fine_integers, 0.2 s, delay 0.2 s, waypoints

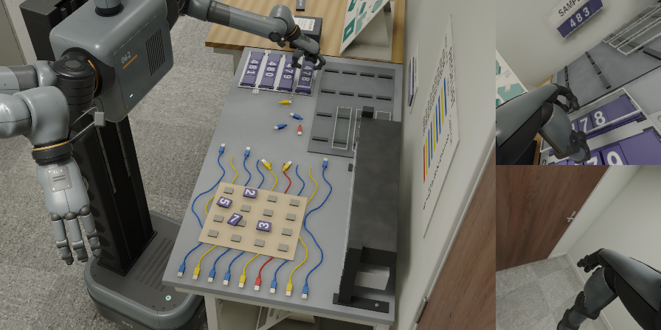R 359 -518 482, 0 0 -100, 71 -71 0, 96, tips 17 -13 122, 29 106 123, 6 107 125, -18 107 121. L 336 635 35, 0 -2 -100, -90 -43 0, 26, tips 17 -18 108, 27 -75 109, 6 -45 64, -14 -43 57. Base. Camera 902 -932 1296, -31 61 -73, 89 45 -1
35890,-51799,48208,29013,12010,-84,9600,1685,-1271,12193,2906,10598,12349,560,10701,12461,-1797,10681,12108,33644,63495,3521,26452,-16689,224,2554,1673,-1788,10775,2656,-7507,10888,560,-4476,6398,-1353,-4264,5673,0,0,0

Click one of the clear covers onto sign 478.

35841,-51838,48231,28925,12122,-118,9600,1682,-1267,12195,2905,10593,12350,560,10697,12462,-1797,10676,12109,33552,63705,2211,26480,-16689,195,1088,1722,-2384,10648,2558,-6824,10675,560,-4478,6388,-1341,-4268,5664,-14,33,-6
